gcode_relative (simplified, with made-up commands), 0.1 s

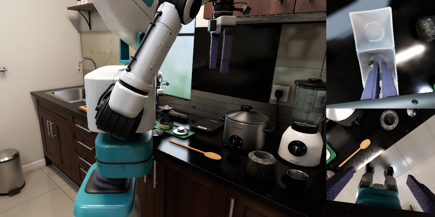R 371 28 432, 0 0 -100, 0 -100 0, 128. L 174 794 33, -1 0 -100, 46 -89 -1, 6. Base. Camera 125 -754 511, 6 96 -29, 100 -6 2

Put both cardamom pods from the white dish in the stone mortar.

T2 G91 G1 X-0.2 Y-0.2 Z0.5 A0.3 B0.1 C-0.4 S3.2
